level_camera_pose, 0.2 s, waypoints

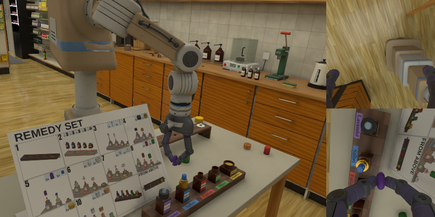R 64 402 702, 0 100 0, -79 0 61, 7, tips 0 -12 145, 0 12 146. L -187 128 1642, 0 100 0, 47 0 -88, 126, tips 0 75 146, 0 -74 147. Base. Camera 547, 2 33 94, 100 -6 0
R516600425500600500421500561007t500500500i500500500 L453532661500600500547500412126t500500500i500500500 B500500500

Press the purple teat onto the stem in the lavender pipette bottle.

R511601413500600499432501573000t500512495i500483492
